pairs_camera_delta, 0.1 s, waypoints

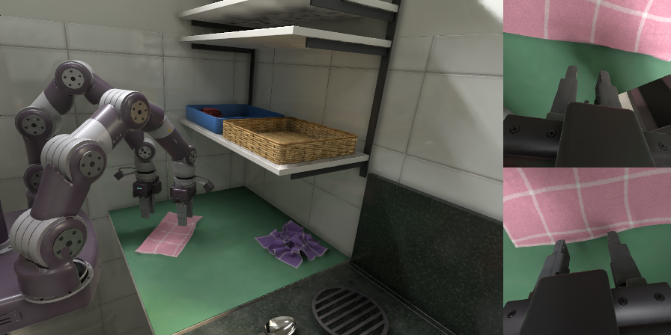R -224 171 1022, -5 94 33, 14 -32 94, 49. L -357 153 1036, -7 94 32, -14 31 -94, 25. Base. Camera 1415, 6 -94 -33

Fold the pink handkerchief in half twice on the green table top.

R: position x=+1 y=-3 z=-1 rotation rx=-0.2 ry=+0.2 rz=+0.1 grip=-24 | L: position x=+0 y=+0 z=+0 | base forward=+0 left=+0 turn_left=+0.0
